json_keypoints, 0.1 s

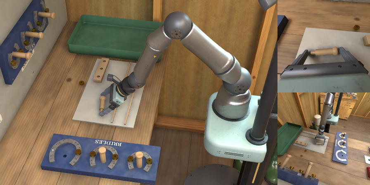R 610 40 30, 70 8 -70, 18 -98 6, 109. Base. Camera 193 1322 1373, 14 -71 -69, -98 -19 0
{"arm": {"points": [525.7, 30.2, 114.7, 598.7, 103.4, 26.1, 621.7, -23.0, 34.1]}, "base": [0.0, 0.0, 0.000]}

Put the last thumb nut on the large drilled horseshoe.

{"arm": {"points": [525.7, 30.5, 119.7, 598.8, 103.4, 31.0, 621.6, -23.0, 39.2]}}
